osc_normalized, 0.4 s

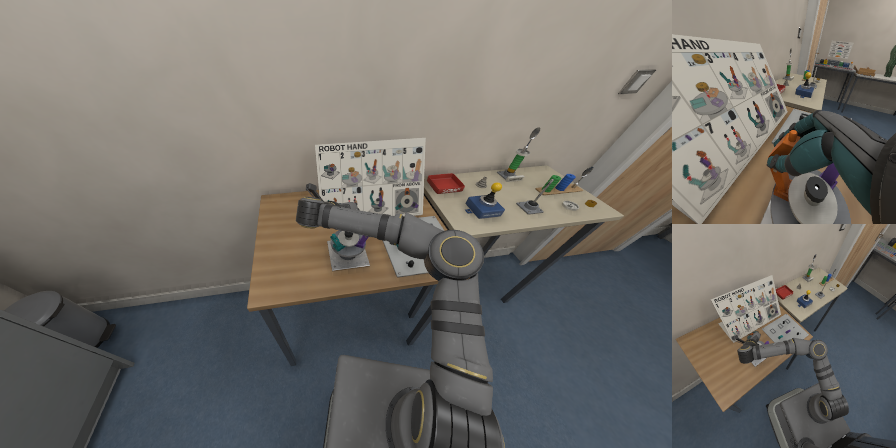R 553 223 143, 61 15 -78, 31 -95 6, 13, tips 14 28 105, 18 54 107, 3 54 108. Base. Head 9 46. Camera 18 171 635, 69 11 -72, 15 -99 0

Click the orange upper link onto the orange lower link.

[-0.006, 0.000, 0.053, 0.035, -0.136, -0.029, 1.00, 0.000, 0.000, 0.000, 0.000, 0.000, 0.000, 0.000, 0.000, 0.000, 0.000, 0.000, 0.000, 0.000, 0.000]
